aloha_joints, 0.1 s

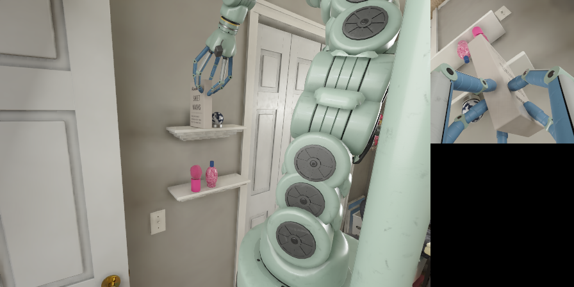R joints 23 -3 12 16 -34 29 9, 314 -345 449, 41 -41 -81, 58 -57 58, 49, tips 0 -23 190, 21 -7 190, 21 29 191, -20 28 191, -21 -7 189. Torso joints 396. Camera 123 352 401, 21 -96 -20, -98 -22 3
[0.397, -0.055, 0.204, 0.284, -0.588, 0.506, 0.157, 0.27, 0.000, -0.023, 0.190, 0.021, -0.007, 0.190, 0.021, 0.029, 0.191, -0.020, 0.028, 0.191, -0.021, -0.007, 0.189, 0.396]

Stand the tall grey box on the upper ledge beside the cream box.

[0.400, -0.044, 0.207, 0.279, -0.589, 0.498, 0.158, 0.19, 0.000, -0.015, 0.188, 0.010, 0.000, 0.186, 0.007, 0.012, 0.185, -0.005, 0.011, 0.184, -0.012, -0.001, 0.186, 0.396]
